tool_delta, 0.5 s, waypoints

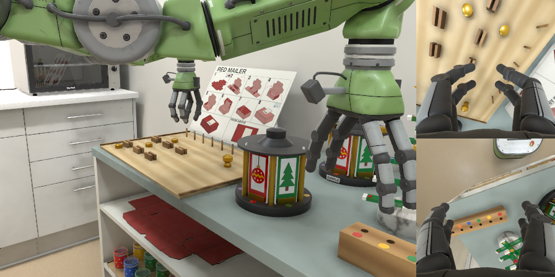R 201 177 468, 0 100 0, -34 0 94, 126, tips 18 -74 147, 18 74 147, -18 74 147, -18 -74 147. L -70 236 1185, 0 100 -1, 53 1 85, 37, tips 18 26 146, 18 -26 146, -18 -27 146, -18 27 146. Base. Camera 353, 0 25 97, 100 -1 0

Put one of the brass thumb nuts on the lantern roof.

R500501500 L583546540499500484500t500500500i500500500m500500500r500499500 B500500500
